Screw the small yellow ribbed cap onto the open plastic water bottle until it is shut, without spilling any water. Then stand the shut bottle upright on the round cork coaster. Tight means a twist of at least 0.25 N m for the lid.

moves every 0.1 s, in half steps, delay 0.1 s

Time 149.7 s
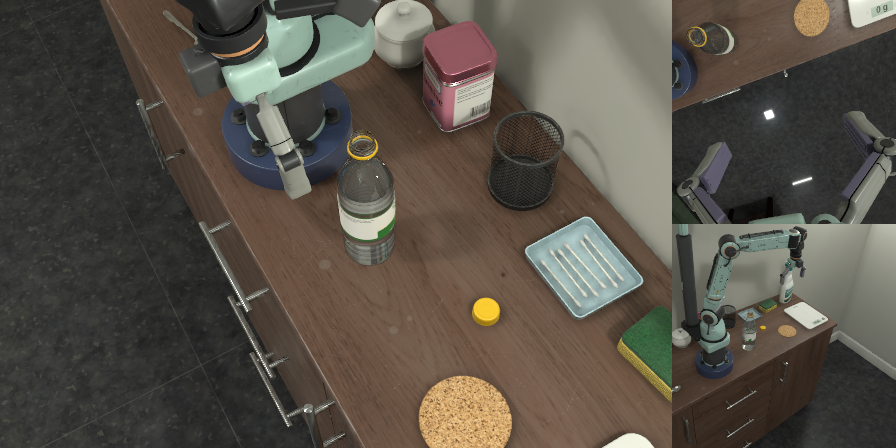C558 R480627347510599496539493408092e465585412

hold
R504504502500494500500
R514512504498486501500
R532528507497466503500
R553546514495444504500
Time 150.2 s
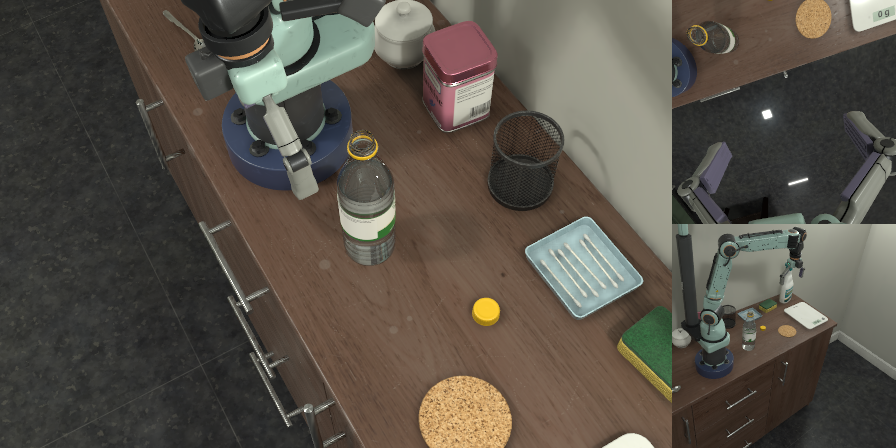C558 R481628347509599496544493411092e466585412

R569566518494422505500
R579582524492406506500
R586592526492396506500
R586598526492392506500
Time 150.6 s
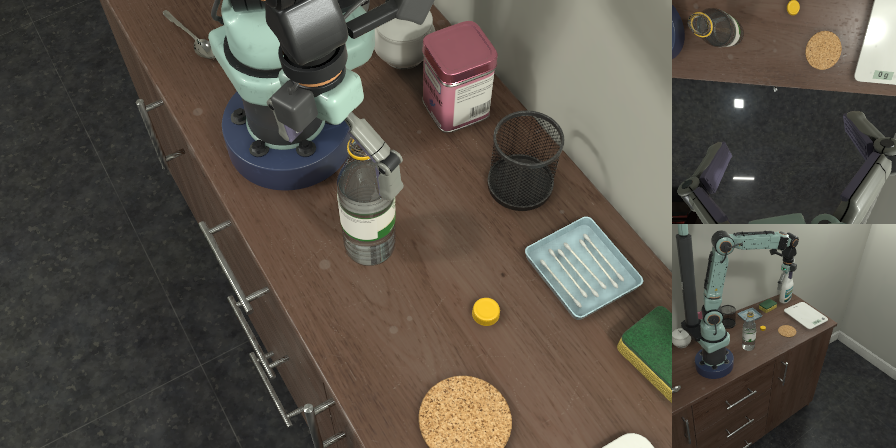C558 R493640350508600497580492441092e471584416

R584602524492390506500
R583604523494390505500
R580608522495390507500
R577610522495390507500
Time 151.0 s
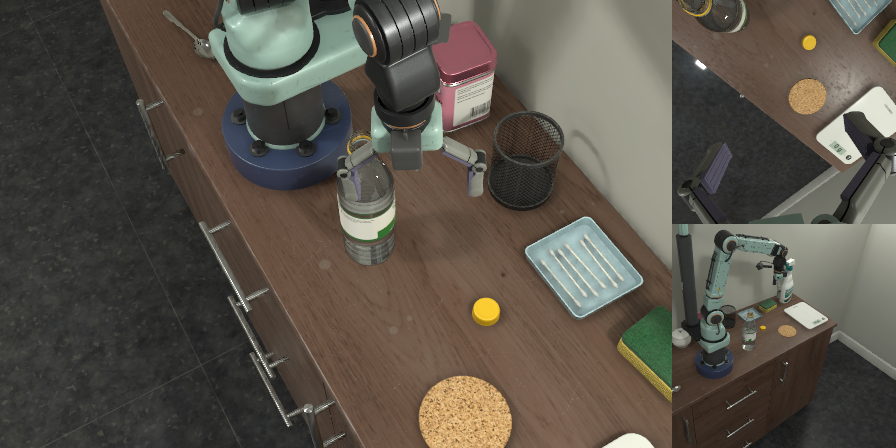C558 R508658354506600498600494503092e475585413

R570614520497390505500e539524440
R565616519495392504500
R558620517497392503500
R554622515497390503500
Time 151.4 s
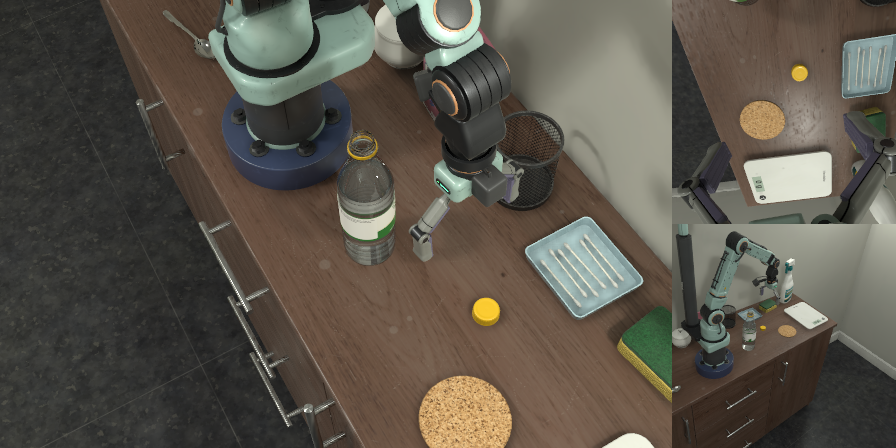C558 R520678358504600498577498564092e482589403

R547626513498390504500
R539628512498390504500
R530624509498396504500
R521620506500402503500
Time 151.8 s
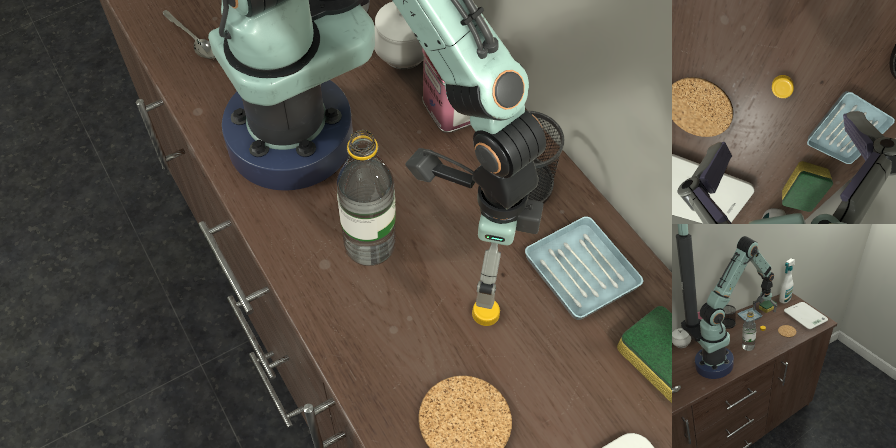C558 R529704360502600500513500599092e496601389

R513604503500414503500
R506588501500428503500
R501564502498446501500
R501544502500462500500
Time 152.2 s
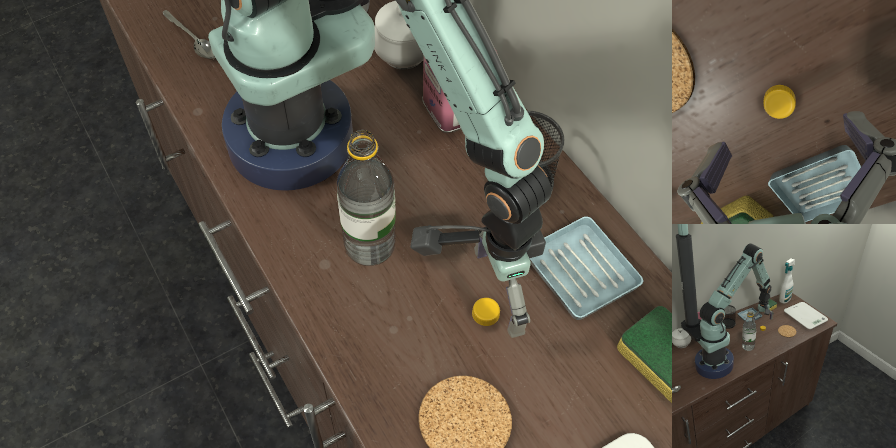C558 R531720361500600500467500595092e505611383

R500524500500478500500
hold
R500504500
hold
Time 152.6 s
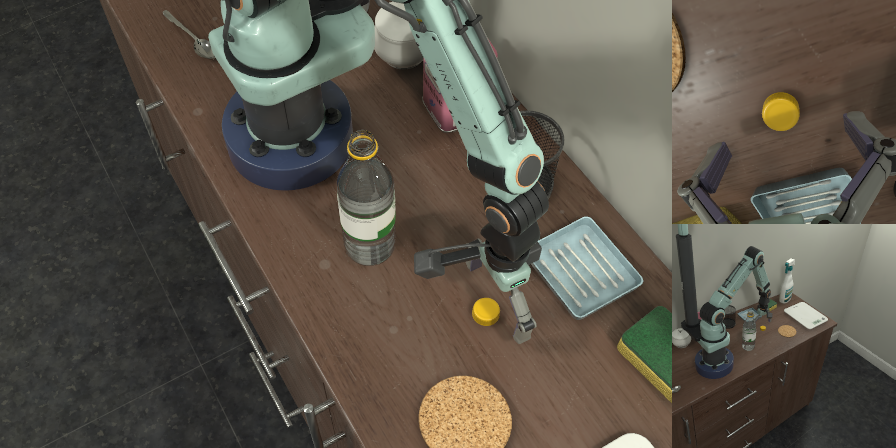C558 R531723360500600500458500591092e506613382

hold
hold
R493498498
R486496496
R482496494
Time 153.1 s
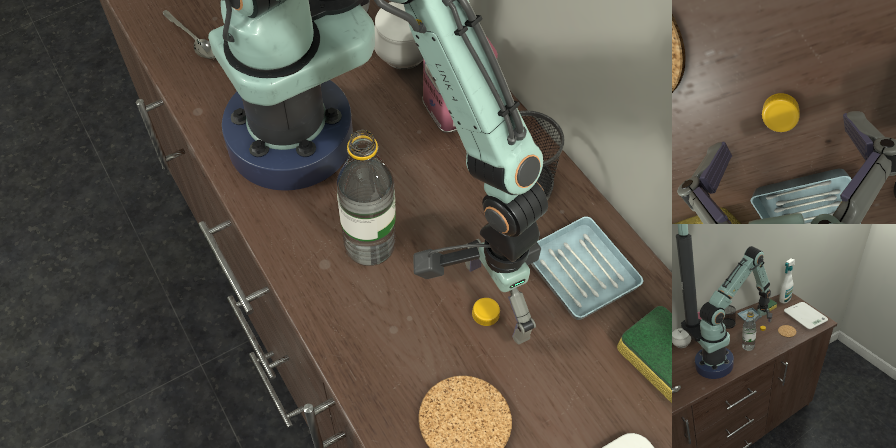C558 R530723360500600500458500591092e506613382

R484496493
hold
hold
hold
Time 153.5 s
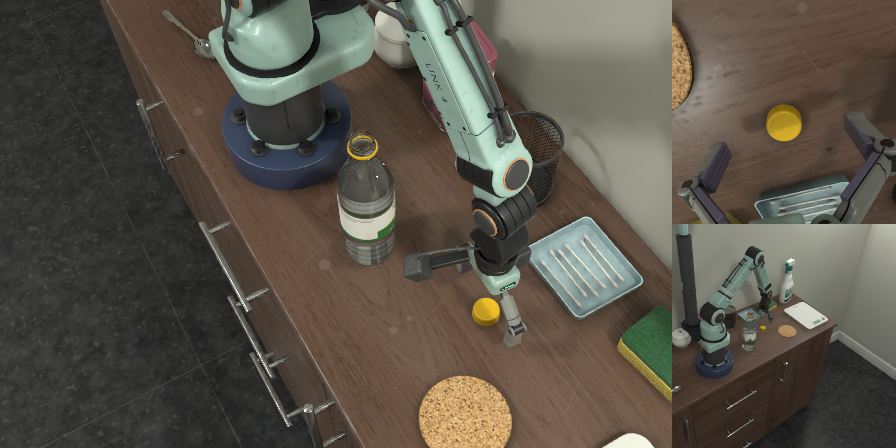C558 R528723359500600500458500591092e505612381

hold
R500500500500500500460
R500500500500500500460
R500500500500500500460
R500500500500500500460
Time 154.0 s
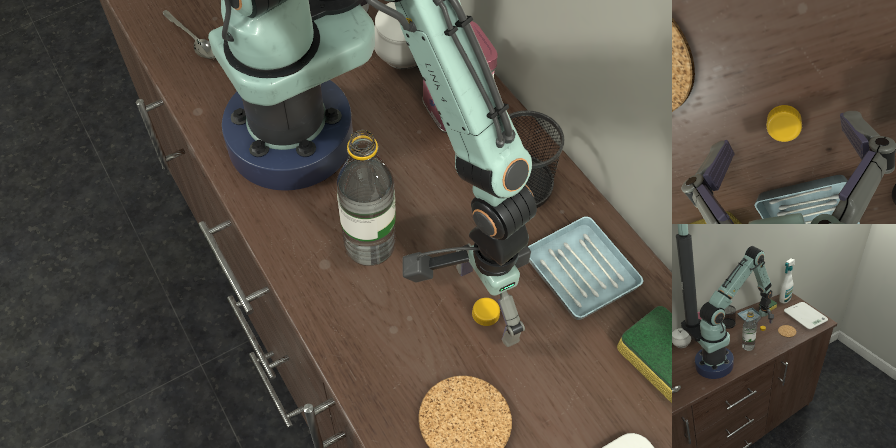C558 R528723359500600500458500591082e505612381

R500500500500500500460
R500500500500500500460
R500500500500500500462
hold
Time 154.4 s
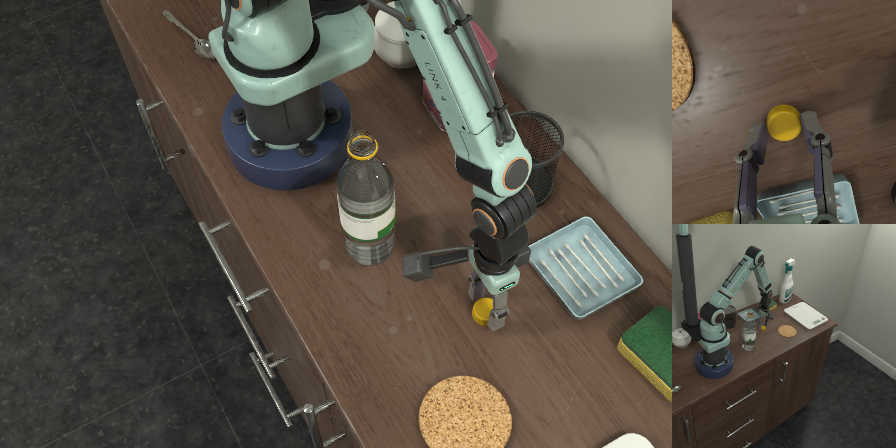C558 R528722359500600500458500591030e505612381

R500496500500498500500
R500486500500492500500
R498464501500480500500
R497438503500466500500
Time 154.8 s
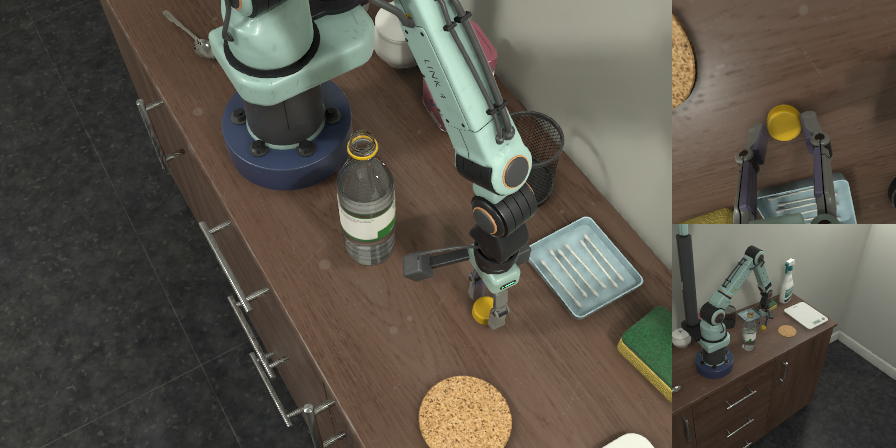C558 R528721359500600500456500590030e504612382

R495412504500454500500
R491392505500442500500
R486382511500436500500
R480378516500434500500
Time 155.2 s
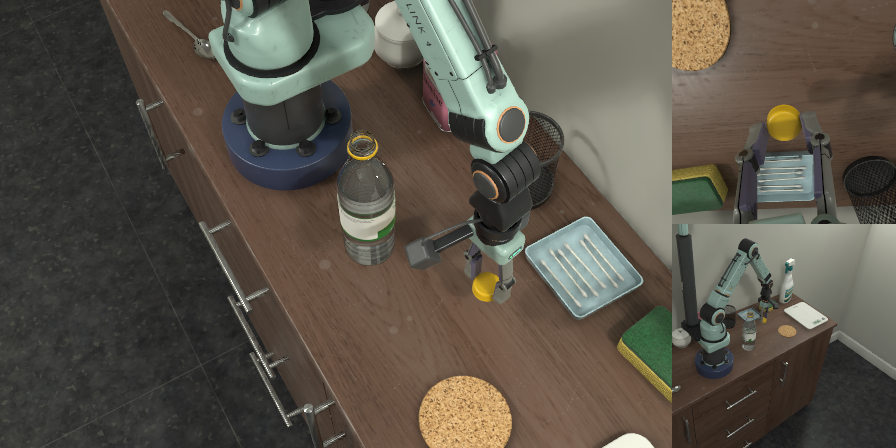C558 R526705360500600500432500573030e500602389

R472380523500434500500
R463384528501432502500
R455388534501432502500
R448396540501432502500
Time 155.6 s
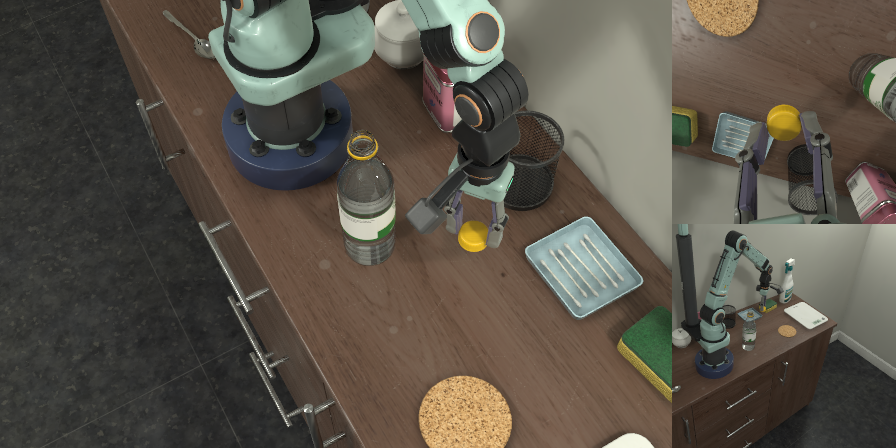C558 R520682365500600500407500535030e487589406

R437406549500432500500
R427418557500432500500
R421434562500436500500
R418452561501440502500
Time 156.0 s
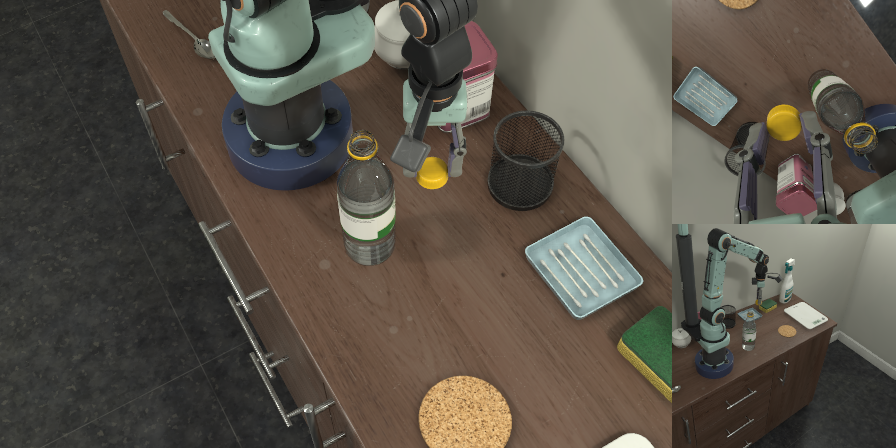C558 R510668373500600499400500500030e476584418

R425474556501446502500
R437494549501454502500
R455510537501464502500
R472516520500476500500
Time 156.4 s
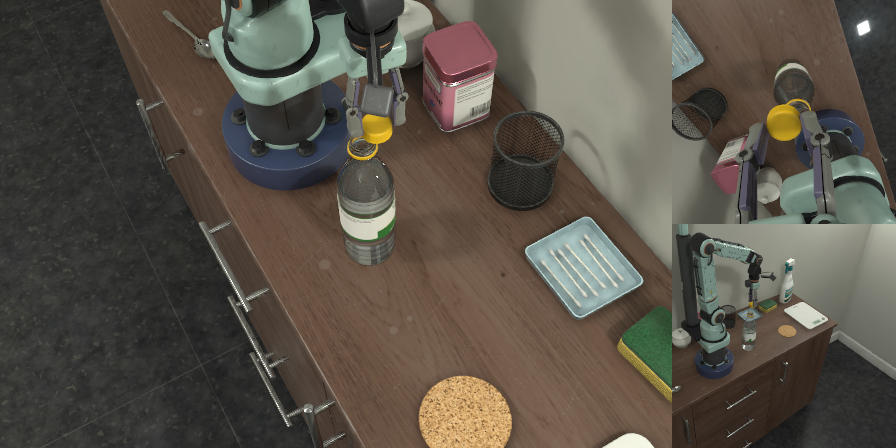C558 R498663383500600500405500469030e465584433

R486514509500486500500
R495508504
R498504501
hold
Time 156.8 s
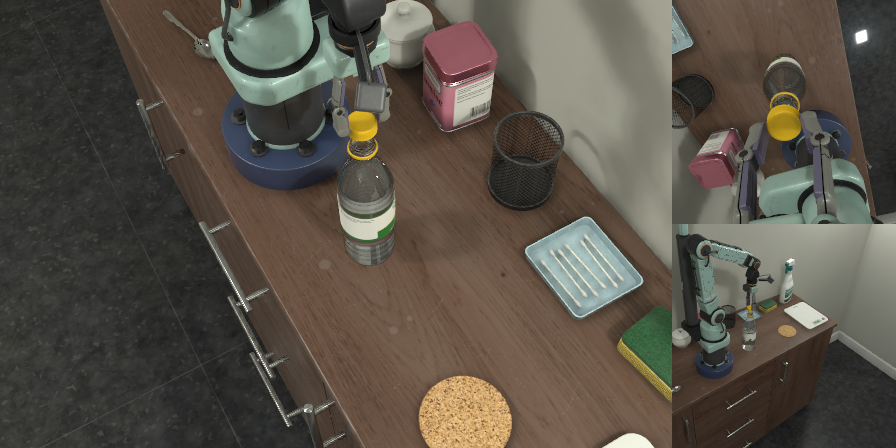C558 R495665385500600500408500461030e463584436

hold
R500508497
R500518497
R499524498
R499526498
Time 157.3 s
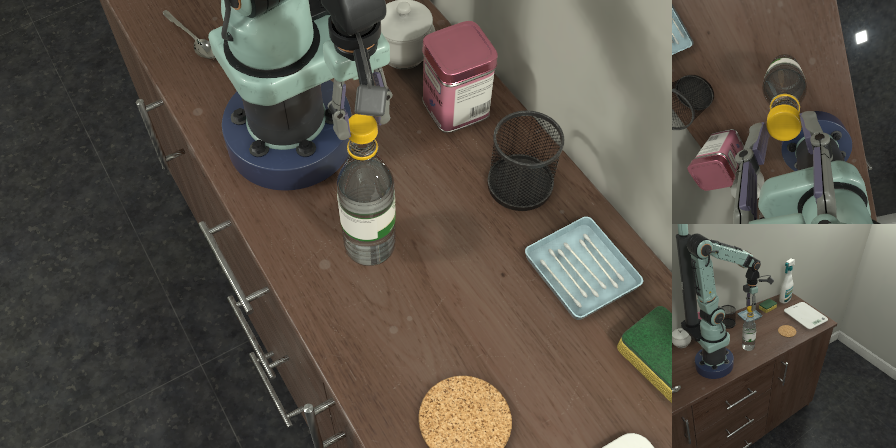C558 R495667384500600500408500461030e464584434

R500522500
R500518500500504500500
R500510500500528500500
R500508500500556500500
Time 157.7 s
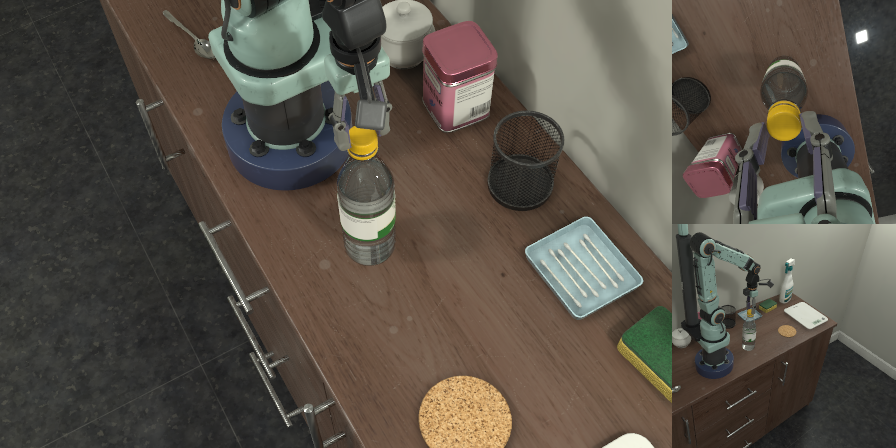C558 R495671384500600500408500461030e465584433

R500508500500592500500
R500508500500616500500
R500508500500632500500
R500508500500636500500
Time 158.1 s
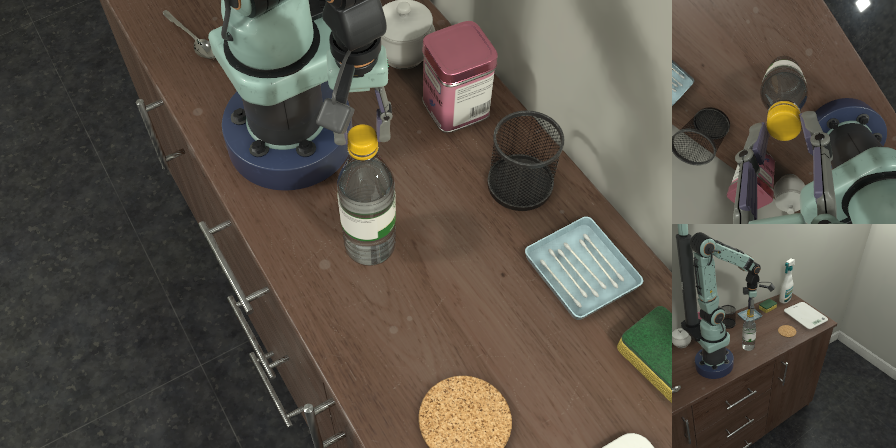C558 R495671384500600500400500506030e465584433

R499508498500638500500
R499510498500638500500
R500510500500640500500
R500510500499640498500
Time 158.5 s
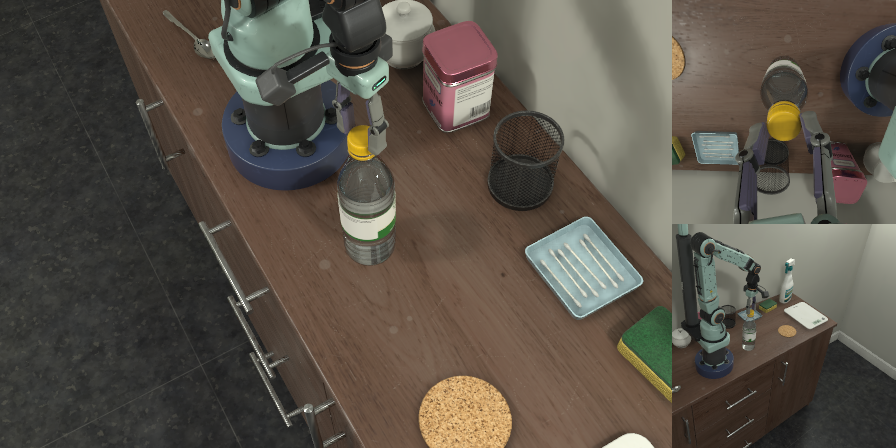C558 R495671384500600500436500577030e465584432

R500510500499640498500
R498512501500638500500
R498512501500638500500
R498514501498640501500
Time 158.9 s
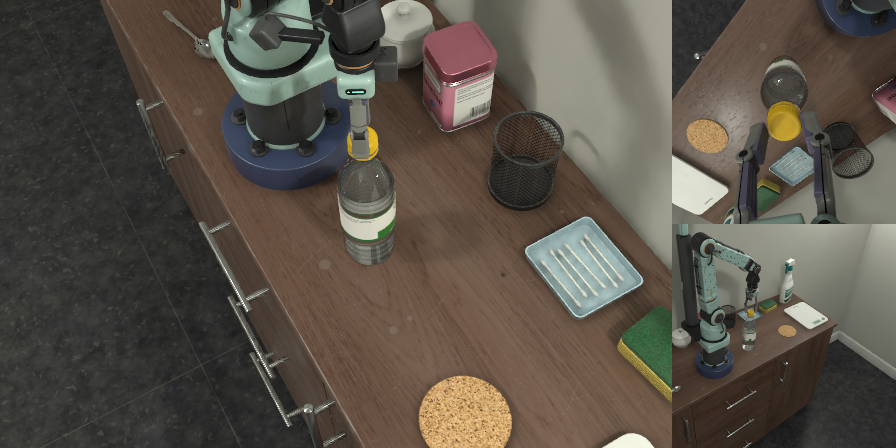C558 R495671384500600500514500599030e465584432

R498514501498640501500
R498516501498640501500
R498516501498640501500
R498518501500640500500
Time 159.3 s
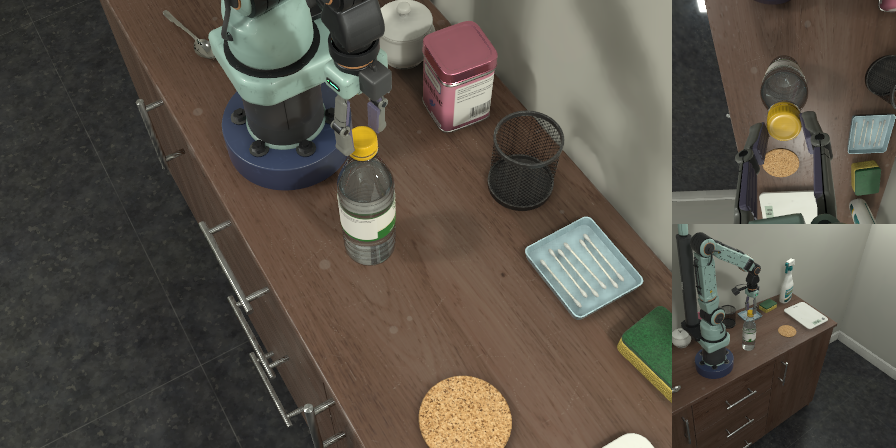C558 R495671384500600500583500556030e465584433

R498518501500638500500
R498520501501638502500
R500520503501632502500
R500522503501624502500
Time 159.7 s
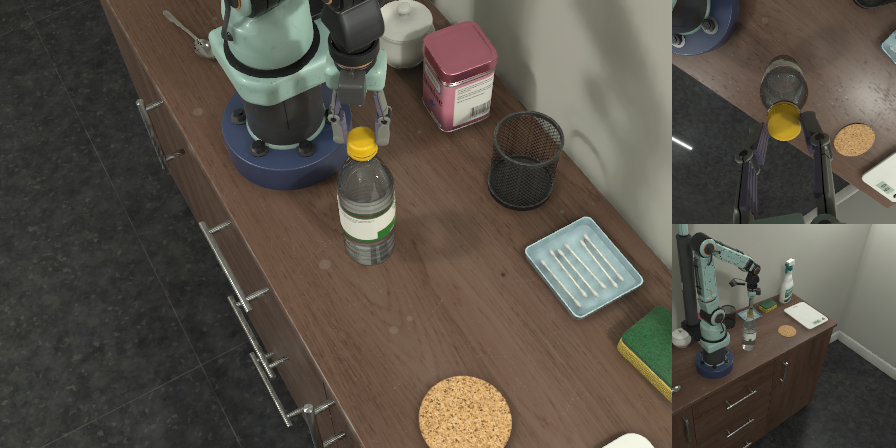C558 R495671384500600500597500477030e465584433

R498522501500612500500
R498522501500602500500
R498522501500590500500
R497522503501578502500
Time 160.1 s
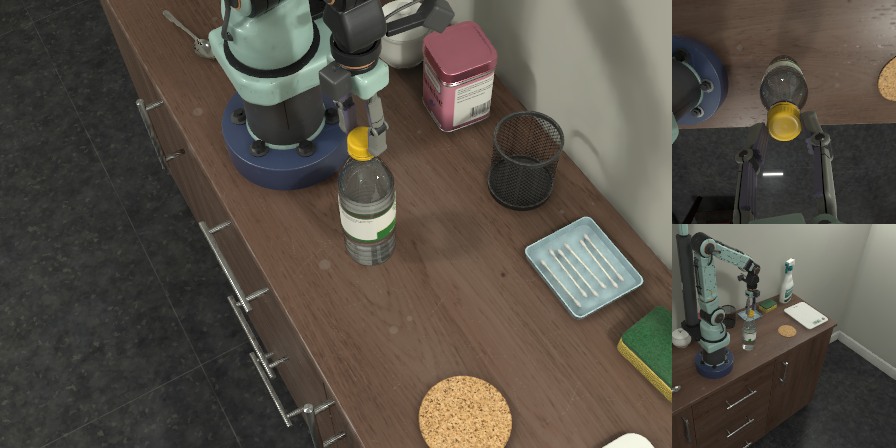C558 R495671384500600499555499416030e465584432

R498522504503566500500
R498522504503554500500
R498520504500536500500
R497520503500520500500
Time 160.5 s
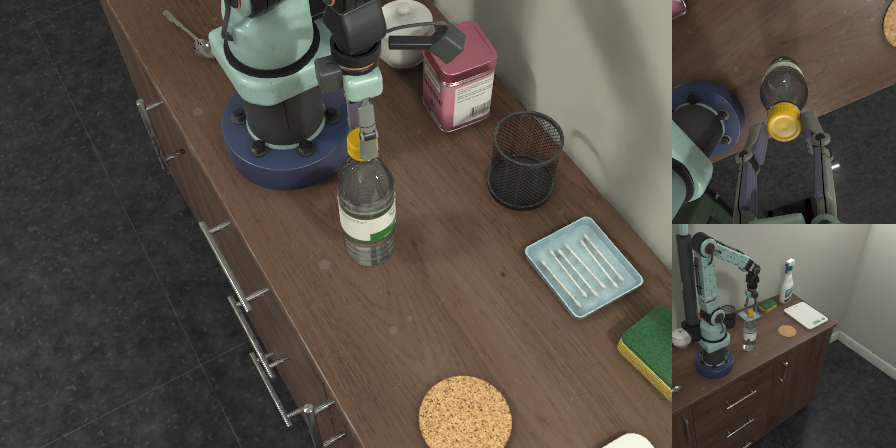C558 R495672384500600500524500403030e465584432

hold
hold
hold
R498512501
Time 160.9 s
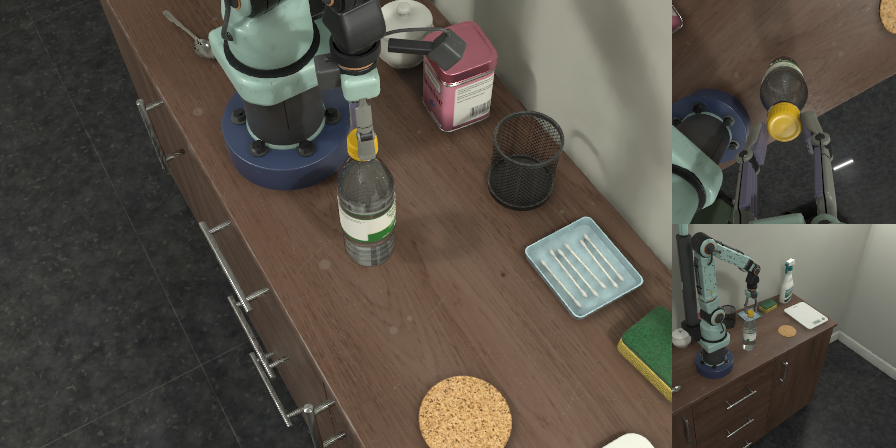C558 R495672384501600499516499401030e465584432

R500502497
R507484484
R515468465
R526462440
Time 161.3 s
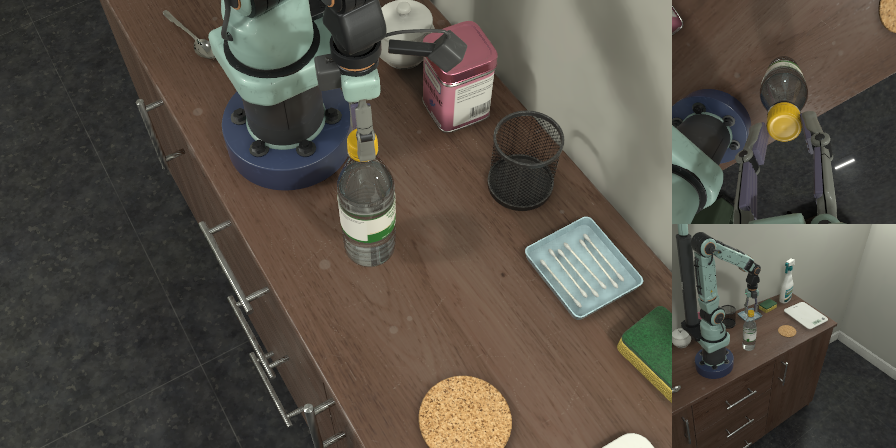C558 R495671383500600500515500401030e466584432

R534468421500500500500
R539476409
R541484402
R541490402
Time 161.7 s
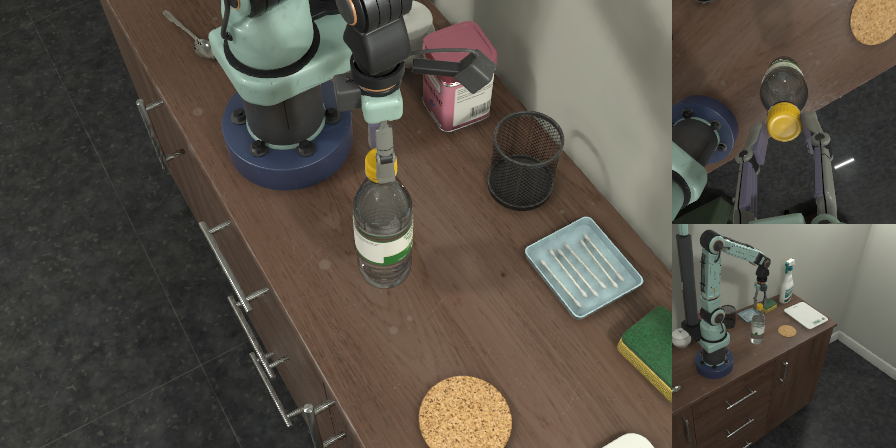C558 R501666371500600500515500401030e471583423

R541494402
R540496403
R541498402
R541500402
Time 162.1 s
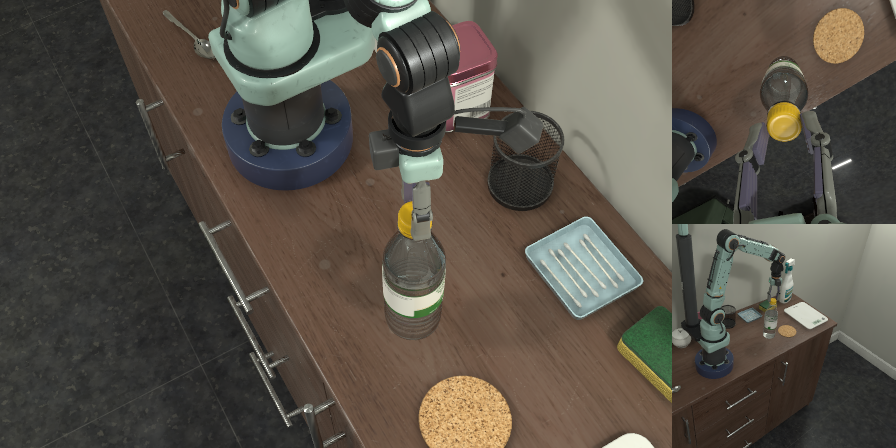C558 R509665352500600500515500401030e482588405

R541504405
R537508413
R532510425
R523514440
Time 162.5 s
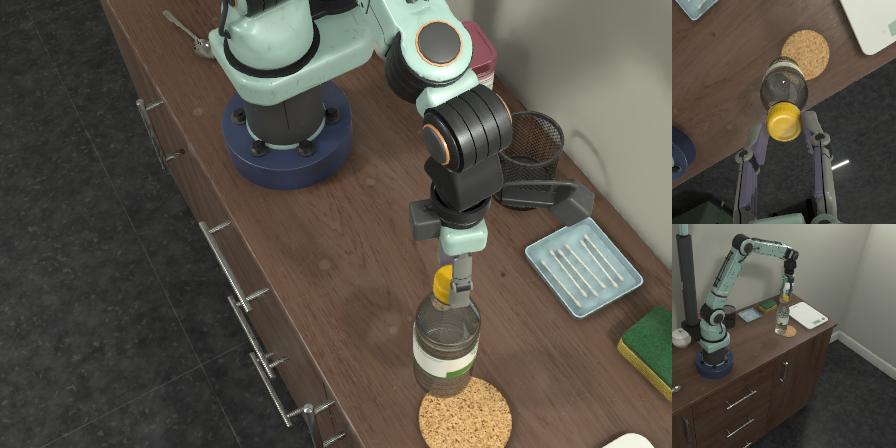C558 R515666337500600500515500401030e487594395

R519518456
R511518473
R506514485
R502506493
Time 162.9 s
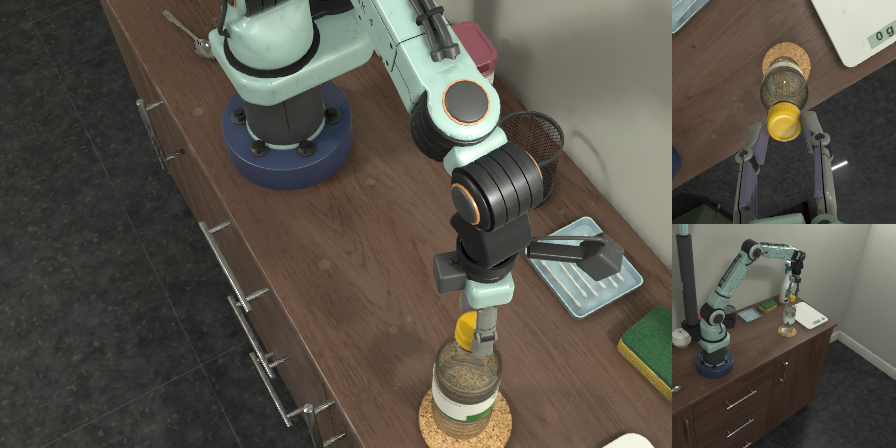C558 R518669328500600500515500401030e490599387

hold
hold
R500502500500500500540
R500502500500500500540
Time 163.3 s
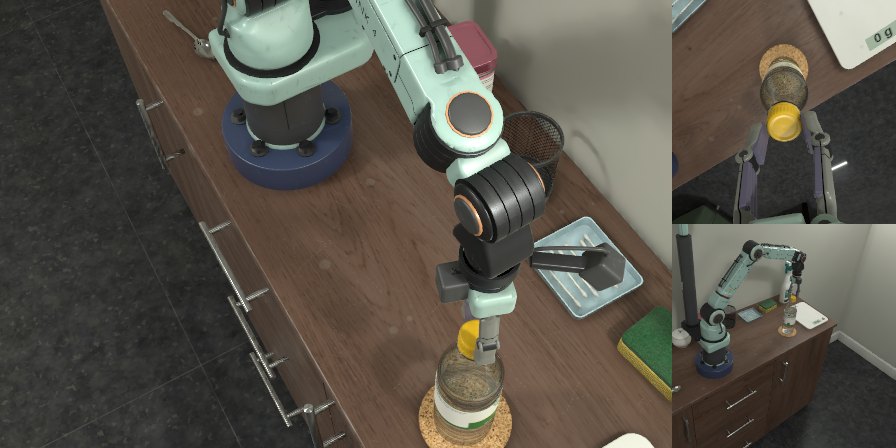C558 R519670327500600500515500401030e491600386

R500502500500500500540
R500502500500500500540
R500500500500500500540
R500500500500500500533
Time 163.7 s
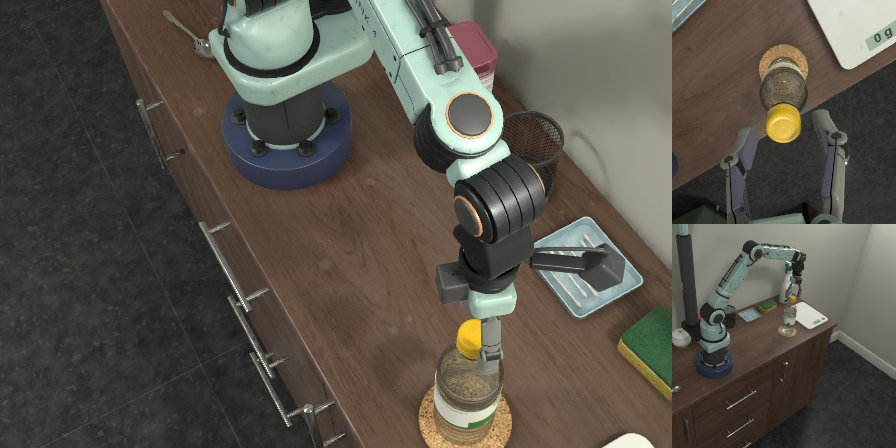C558 R519670327500600500515500401059e491600386

hold
hold
R500498500
R498490501496500498500
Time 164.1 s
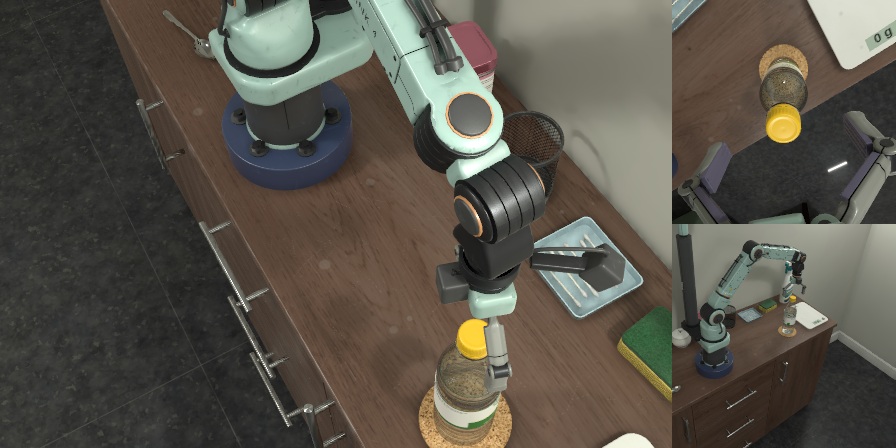C558 R519670327500600500515500401092e491600386

R500476503491500495500
R498450504480500491500
R496426508470500486500
R493414516465500482500
